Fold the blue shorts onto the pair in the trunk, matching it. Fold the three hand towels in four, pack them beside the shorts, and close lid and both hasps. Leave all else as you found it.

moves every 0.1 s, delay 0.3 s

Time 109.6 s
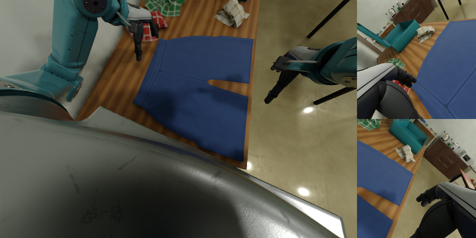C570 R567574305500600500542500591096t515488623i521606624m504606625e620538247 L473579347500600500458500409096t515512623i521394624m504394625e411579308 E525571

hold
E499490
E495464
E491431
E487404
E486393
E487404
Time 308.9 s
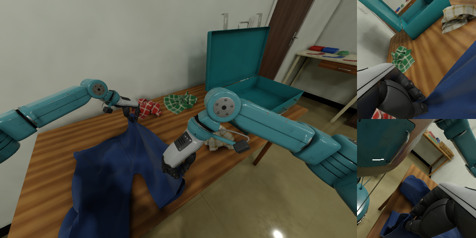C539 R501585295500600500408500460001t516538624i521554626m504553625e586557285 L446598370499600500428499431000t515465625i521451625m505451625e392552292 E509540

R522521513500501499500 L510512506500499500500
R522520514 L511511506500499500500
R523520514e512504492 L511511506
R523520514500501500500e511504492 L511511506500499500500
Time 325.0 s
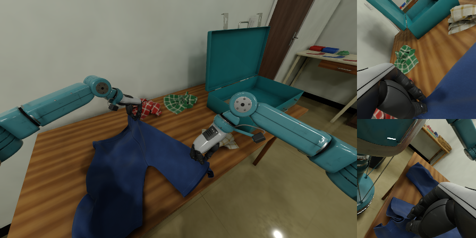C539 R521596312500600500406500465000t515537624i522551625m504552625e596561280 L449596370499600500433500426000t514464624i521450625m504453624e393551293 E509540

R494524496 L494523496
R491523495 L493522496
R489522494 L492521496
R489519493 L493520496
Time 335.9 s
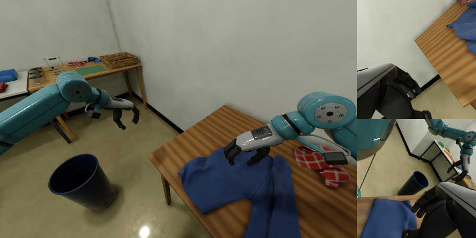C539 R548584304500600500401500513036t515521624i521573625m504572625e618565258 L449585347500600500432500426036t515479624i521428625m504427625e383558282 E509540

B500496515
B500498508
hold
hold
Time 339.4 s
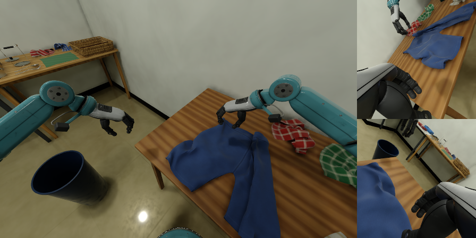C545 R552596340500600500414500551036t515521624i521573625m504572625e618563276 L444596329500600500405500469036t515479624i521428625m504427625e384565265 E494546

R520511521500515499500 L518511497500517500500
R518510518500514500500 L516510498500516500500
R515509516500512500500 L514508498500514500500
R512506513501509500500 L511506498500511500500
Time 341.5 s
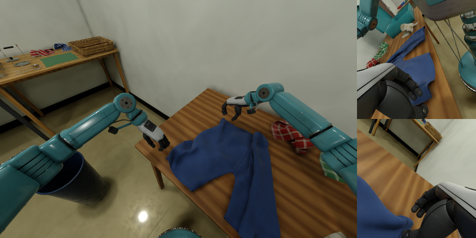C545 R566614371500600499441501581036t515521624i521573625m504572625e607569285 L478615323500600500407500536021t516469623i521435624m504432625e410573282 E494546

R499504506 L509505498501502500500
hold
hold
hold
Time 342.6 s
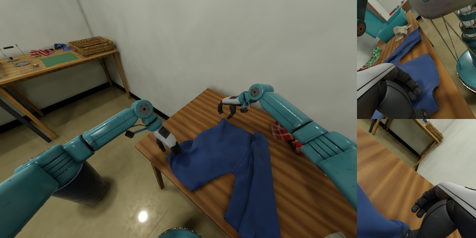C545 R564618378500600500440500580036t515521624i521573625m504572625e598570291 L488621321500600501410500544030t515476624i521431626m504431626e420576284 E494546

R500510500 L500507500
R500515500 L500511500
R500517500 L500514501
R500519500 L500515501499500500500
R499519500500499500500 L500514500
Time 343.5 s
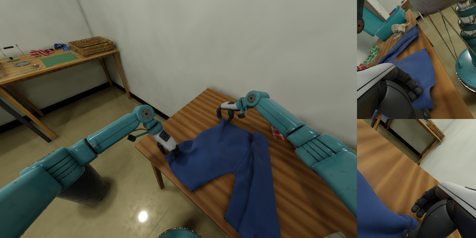C545 R564628378500600500439500580036t515521624i521573625m504572625e595573291 L488628321500600499410500544030t515476624i521431626m504431626e422579283 E494546

hold
hold
hold
R500501500 L500502500
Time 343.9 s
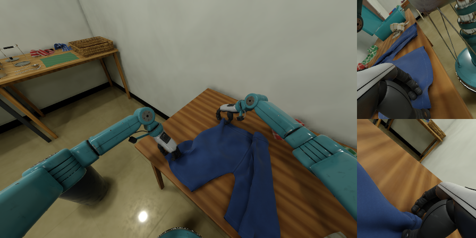C545 R564630378500600500439500579036t515521624i521573625m504572625e594574291 L489630321500600500410500544030t515476624i521431626m504431626e422579283 E494546

R500502500 L500503500
R500503500 L500503500
R500503500 L499503500
R500504500 L499503500
R500504500
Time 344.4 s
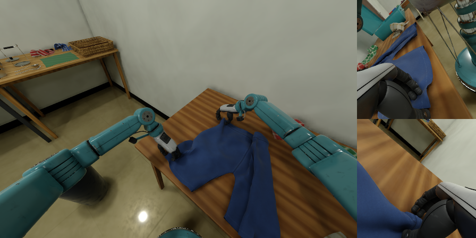C545 R564631378500600500439500579036t515521624i521573625m504572625e594575291 L489631321500600500410500544030t515476624i521431626m504431625e422579283 E494546

L500503500i501500499
Rt500500501 Lm500499500
hold
Rt500501501
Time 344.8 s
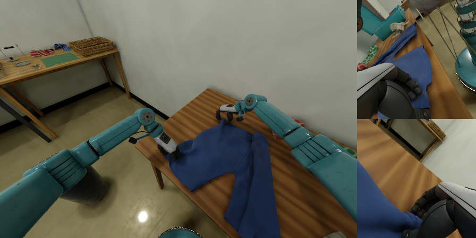C545 R564631378500600500439500579036t515521624i521573625m504572625e594575291 L489631322500600500410500544030t515476624i521431626m504431625e422580283 E494546

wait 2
Rt500505500i500499501m500497500 Lt500497500i500501501m500501501
Rt500507500i500496501m500495500 L499503501t500494500i500503501m500504501
Rt500507499i500496500m500495500
R500503500t500508499i500493500m500495500 Lt500495500i500505500m500505500
Rt500507500i500493500m500495500 Lt500495500i500506500m500506500
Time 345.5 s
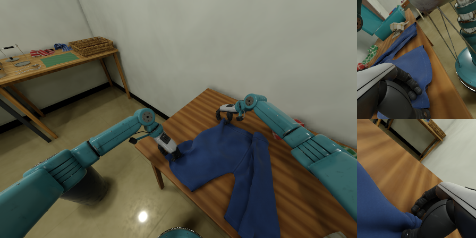C545 R564631378500600500439500579036t515521625i521572625m504572625e594575291 L489631322500600500410500544029t515475625i521431625m504431625e423580283 E494546

R500503500t500505500m500495500 Lt500495500i500506500
Rt500505500i500494500m500495500 Lt500495500i500506500m500505500
Rt500507500i500493500m500495500 Lt500495500i500507500m500505500
Ri500493500m500495500 Lt500494500i500507500m500506500
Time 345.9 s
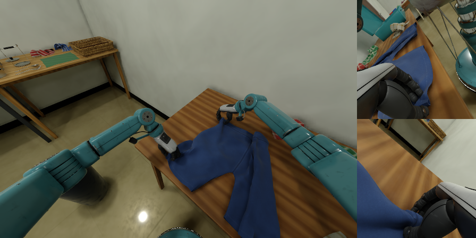C545 R564631378500600500439500579023t515528625i521566626m504566626e594575291 L489631322501600500410501544018t515469625i521435626m504436625e423580283 E494546

Rt500507499i500493499m500494499 Lt501494499i500506499
R500504500t501509499i500493499m500494500 Lt501493500i500502499m500506500
Ri500493500m500495500 Lt501492499m500506499
Rt500502499m500495500 L498504500t501496499m500504499
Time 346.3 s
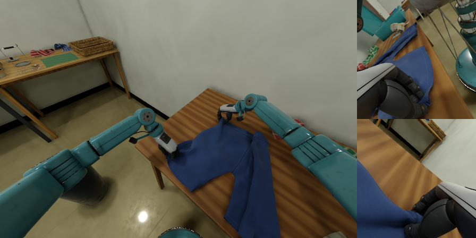C545 R564631378500600500439500579012t515532625i521558626m504560626e594575291 L489631322501600500410501544010t514465625i521440627m504441626e423580283 E494546

Ri500494499m500494500 Lt502486495i499511497m500505497
Ri500494498m500494499 L499504500t503475490i498518494m500509496
Rm500494499 Lt505467484i498523490m501511494
Rt502514496i499492497m500497497 L499503500
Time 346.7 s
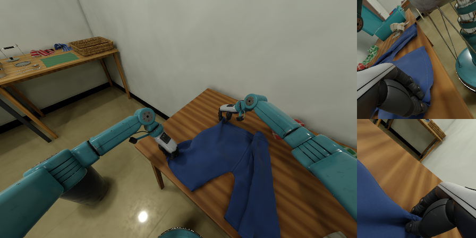C545 R564631378500600500439500579003t515535625i521553626m504554626e594575291 L489631322500600500410501544005t514463626i522442626m504445626e422580283 E494546

Rt503525491i498486494m501494496 Lt505469485
Rt504533486i497480490m501491494
hold
R500504500t504532486
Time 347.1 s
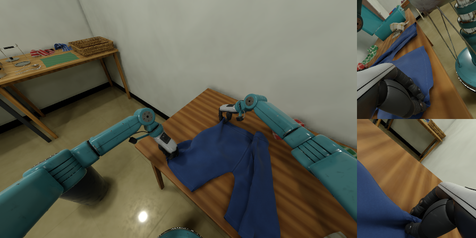C545 R564631378500600500439500579001t515533625i521550625m504550626e594575291 L489631322500600500410500544000t514461625i521446625m505446625e422580283 E494546

hold
hold
L500504500
Rt504532486
hold
hold
Ri497480490 L499503500
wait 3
L500504500
hold
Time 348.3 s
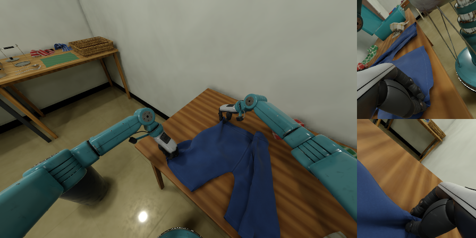C545 R564631378500600500439500579000t515535625i521549625m505551625e594575291 L489631322500600500410500544000t514461625i521446625m505446625e422580283 E494546

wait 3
R501499500 L500495498
R503494499500500501500 L501484496
R504488499501500502500 L504471494500499500500
R505482499502501502500 L506463492
R506479499 L506461491
R506479499502500501500 L506461491
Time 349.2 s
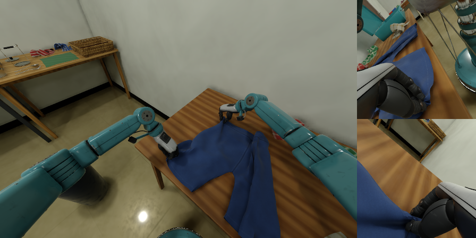C545 R564630378500600500439500579000t515536624i521549625m505551625e595574290 L489628321500600500410500544000t514461625i521447625m505446625e421579283 E494546

R506478499502500502500 L507461491500500499500
R507477498502500502500 L508461490499499498500
R508476498502501502500 L508462489498498498500
R507477497502501502500 L509462488498498497500
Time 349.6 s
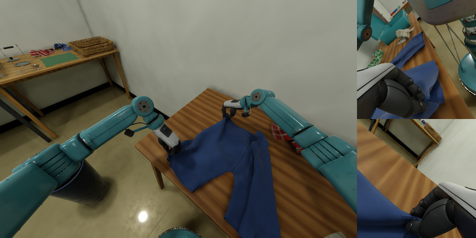C545 R567622377498600503440497580000t515536624i521549625m505551625e599573289 L491612317500600500410500543000t514461625i521447625m505446625e419575285 E494546

R508477497502500502500 L510463487499498497500
R509476496502500501500 L511463487499498496500e501487507
R509476496502501501500 L512464487498498496500
R509476496502501502500 L512464487498498496500
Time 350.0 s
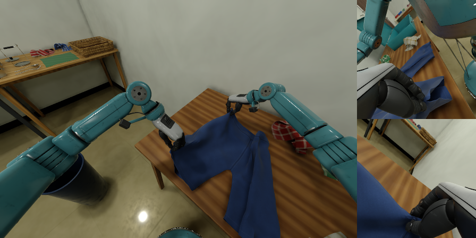C545 R569612376495600506441492580000t515536624i521549625m505551625e604570286 L495596313503600499409503541000t514461625i521447625m505446625e419571287 E494546

R509475496502500502500 L513464486498498497500
R510475495502500502500 L513464485498498497500
R510474495502501502500 L513464485498498496500
R510474495502501502500 L513465485498498496500
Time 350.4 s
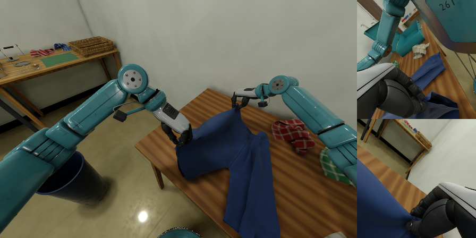C545 R573602375493599509442489580000t515536624i521549625m505551625e609567284 L500580307508600497408509538000t514461625i521447625m505446625e420565290 E494546

R511473494502501501500 L513464486498498496500
R511473494502501501500 L513464486498498497500
R511472494502500502500 L513464486499498497500
R511470494502500502500 L513464487499498496500
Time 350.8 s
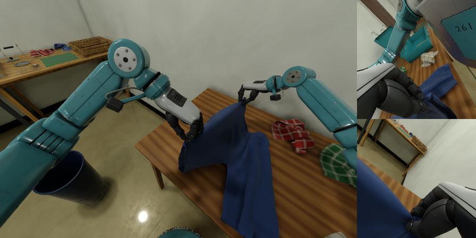C545 R577591373490599512443485580000t515536624i521549625m505551625e613564281 L506565301513599495407514535000t514461625i521446625m505446625e423560293 E494546

R511469494503501502500 L512463487498498495500e507476506
R511469493503501502500e510486493 L512463488498497495500e501470505
R511468493503500502500 L511463488498496495500e501470504
R512466493503500501500 L511462488498496495500
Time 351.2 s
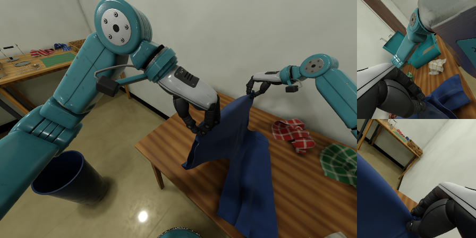C545 R581579370488598515443481580000t515536624i521549625m505551625e617560279 L512550295518598494407519532000t514460625i521446625m505446625e428552296 E494546

R513465492502501501500 L511462488498496495500e506475502
R513464492502501502500 L511462488499496494500e501470500
R513463491503501502500 L511462488499496494500e501470499
R513463492503500502500m500490494 L511462488498496494500e505474499
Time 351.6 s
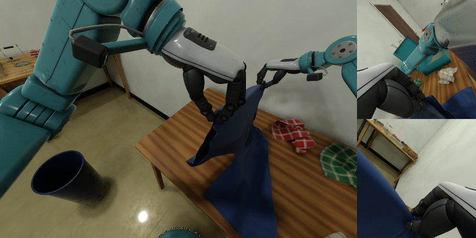C545 R585565367486597520444476580000t515537624i521549625m505551625e621554277 L517534290525597493407526527000t514460625i521446625m505446625e430540298 E494546

R514462492503500502500 L511463488498496494500
R514463492503501502500 L510464489499496495500
R512465492t504531486 L509466490499497495500
R510470493502500501500 L507471491499497495500
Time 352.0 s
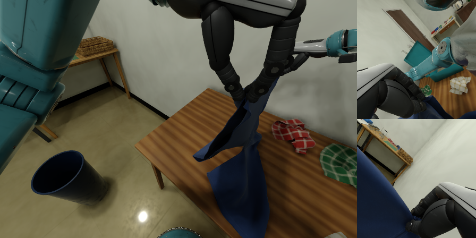C545 R590549363483596523446471579000t515537624i521549625m505551625e623549275 L522518285533594493408534521000t514460625i521446625m505446625e431528297 E494546

R508477496502500501500 L505478494499498496500
R506484497 L504483496499498497500
R504491499
L500496499
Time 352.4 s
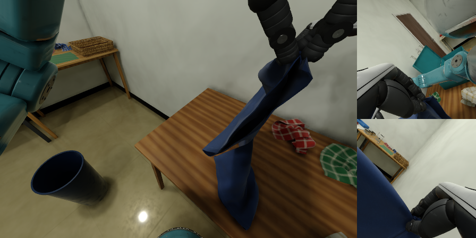C545 R595535360481595527447467578000t515537624i521549625m504551625e623544276 L527505281539592494410540515000t514460625i521446625m505446625e435520296 E494546

hold
hold
hold
R501499501e500498499 L499498499e500499499
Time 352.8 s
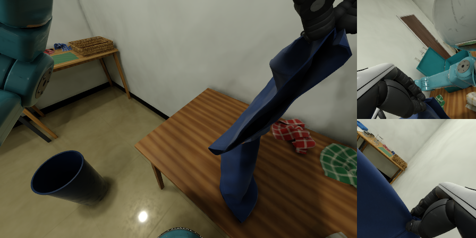C545 R596530358480594528447466578000t515537624i521549625m504551625e623542277 L528500280542591494410542513000t514461625i521446625m505446625e436517296 E494546

R501493500e498495501 L499492499e505497499
R501484500e494491504 L499484498e509493498
R501477500501500500500e491486507 L499477498e511487496
R501477501e492482505 L499476499e509484495
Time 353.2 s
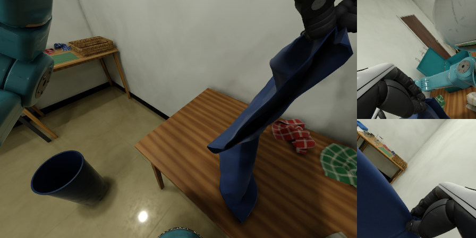C545 R596530359481594528447466578000t515537624i521549625m504551625e623542277 L528500280542591494410542513000t514461625i521446625m505446625e436517296 E494546

R501481501e494482502 L499479500501500500500e506484495
R500483502e494482502 L499480501e505485495
R500482502e493481503 L499479501e505484495
R500480502e493480503 L499478501499500500500e506484495
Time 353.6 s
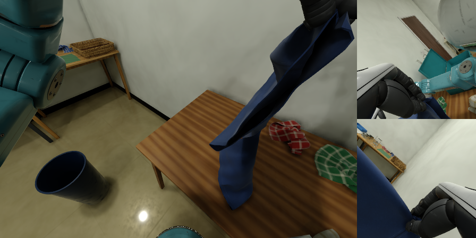C545 R596528361480594529447465577000t515537624i521549625m504551625e620542281 L528499282542591494410542513000t514461625i521446625m505446625e440519297 E494546

R501484503e493482502 L499481501e505486496
R501492503499501500500e495487501 L499488503e504492497
R500499503e496496501
hold
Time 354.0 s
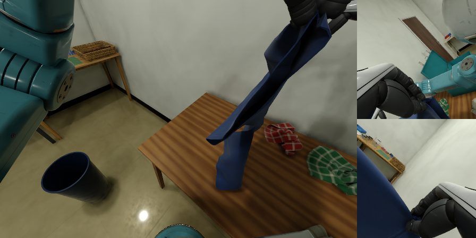C545 R596528364480594528447465577000t515537624i521549625m504550625e617543285 L527499285542591494410542514000t514461625i521446625m505446625e442521298 E494546

L499501501
hold
hold
hold
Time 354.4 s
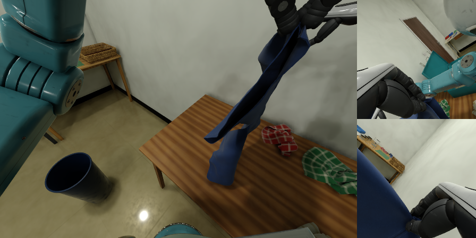C545 R596531366480594528448466578000t515537624i521549625m504550625e615545287 L527501288542591494410542514000t514461625i521446625m505446625e443524299 E494546

hold
hold
B492498500
L499499500 B479495500
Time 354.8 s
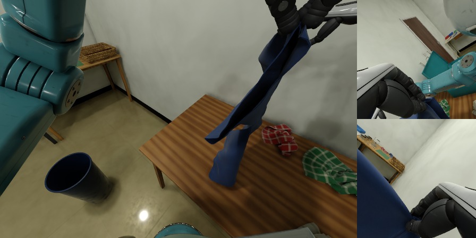C545 R596531366480594528448466578000t515537624i521549625m504550625e615545287 L527501288542591494410542513000t514461625i521446625m505446625e443524299 E494546

B464492500
B452489500
B445488501
B443487501
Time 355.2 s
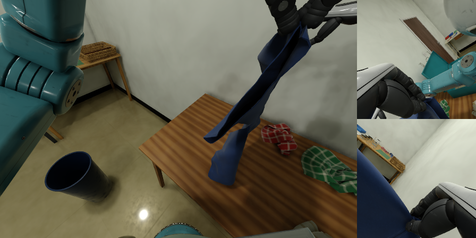C545 R596531366480594527448466578000t515537624i521549625m504550625e616545286 L527501288542591494410542513000t514461625i521446625m505446625e443524298 E494546

B446487501
B453489500
B464492500
B477495500
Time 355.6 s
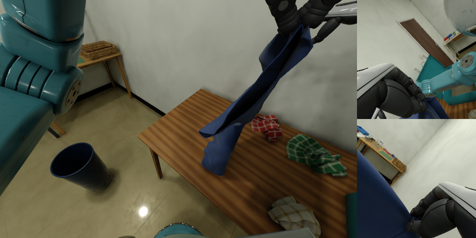C545 R596531366480594528448466578000t515537624i521549625m504550625e615545287 L527501288542591494410542514000t514461625i521446625m505446625e443524299 E494546

hold
hold
R499501503 L499501503 B500500500
hold
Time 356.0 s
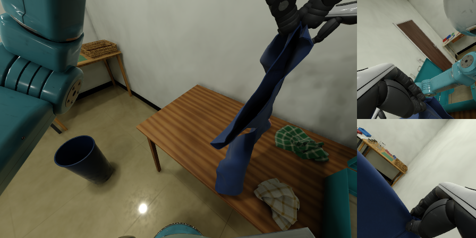C545 R596530366480594528448466578000t515537624i521549625m504551625e615545288 L527501288542591494410542514000t514461625i521446625m505446625e442524300 E494546

R501503498e499505502 L500503497e502505501
R501513501e498514504 L499511500e503514503
R499524505499500500500e498523505 L499520505e503523505
R500528504e500528504 L499526504e502527506
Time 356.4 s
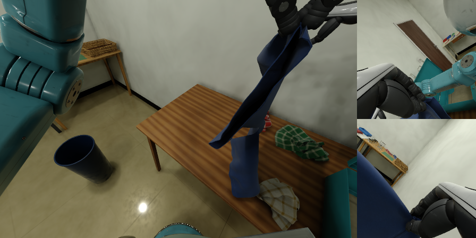C545 R595530366480594528448466578000t515537624i521549625m504550625e615545287 L527501288542591494410542513000t514461625i521446625m505446625e443524299 E494546

R501527501e501528504 L500525500e502527507
R501523500e501527504 L499522499e502524507
R500522500e501526505 L499520499e502522506
R500517500e500523506 L499517499e503519506
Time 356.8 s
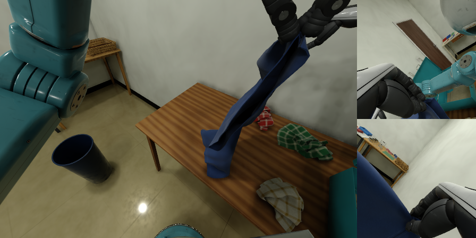C545 R596532364480594527448466578000t515537624i521549625m504550625e615547286 L527503286542591494410542513000t514461625i521446625m505446625e444527299 E494546

R500509499e500514505 L500509498e503511504
R501501499501500500500 L500502497
hold
hold
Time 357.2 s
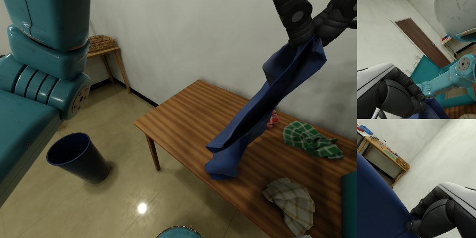C545 R596532360480594527448466578000t515537624i521549625m504550625e616548284 L528502282542591494410542513000t514461625i521446625m505446625e446526298 E494546

hold
hold
B501500500
B508502500
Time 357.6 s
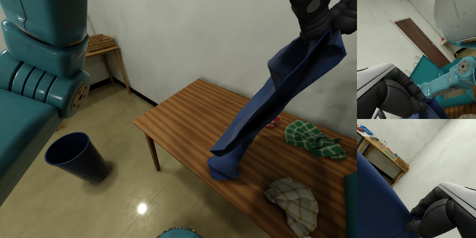C545 R596530359480594528448465578000t515537624i521549625m504550625e616548284 L528501281542591494410542513000t514461625i521446625m505446625e446525298 E494546

B521505499
B536508498
B548510497
B555512497
